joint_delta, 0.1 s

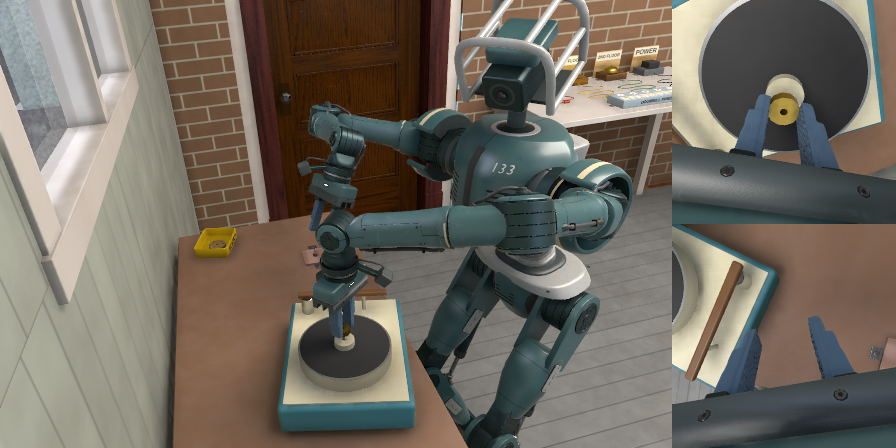R joints 99 56 -83 129 -100 87 67, 422 -183 217, 43 6 -90, 12 -99 -1, 46. L joints 111 16 -115 79 -66 76 169, 518 64 158, 1 -1 -100, 91 40 0, 27. Torso joints 350. Base. Camera 885 733 818, -42 -76 -50, -86 51 -6

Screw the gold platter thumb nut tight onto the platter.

R500499500498500500499500 L496496498495498499499473 B500500500
